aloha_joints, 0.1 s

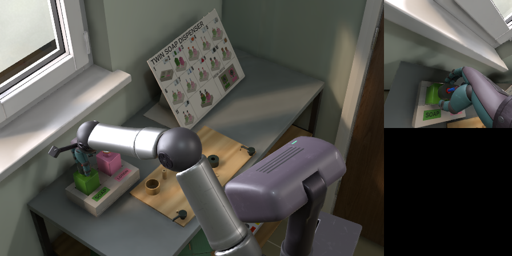R joints 16 39 2 76 -25 34 38, 679 -187 140, -2 1 -100, 81 -58 -2, 48, tips 15 15 125, 24 79 125, 6 79 125, -10 40 66, -21 39 60. Torso joints 607. Base. Camera -155 716 1354, 34 -66 -67, -89 -45 -1
[0.271, 0.676, 0.029, 1.322, -0.434, 0.593, 0.662, 0.51, 0.015, 0.015, 0.125, 0.024, 0.079, 0.125, 0.006, 0.079, 0.125, -0.010, 0.040, 0.066, -0.021, 0.039, 0.060, 0.607, 0.000, 0.000, 0.000]

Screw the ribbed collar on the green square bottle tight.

[0.606, 0.709, 0.416, 1.320, -0.305, 0.534, 0.034, 0.51, 0.015, 0.015, 0.125, 0.024, 0.079, 0.125, 0.006, 0.080, 0.125, -0.010, 0.040, 0.066, -0.021, 0.039, 0.060, 0.607, 0.000, 0.000, 0.000]
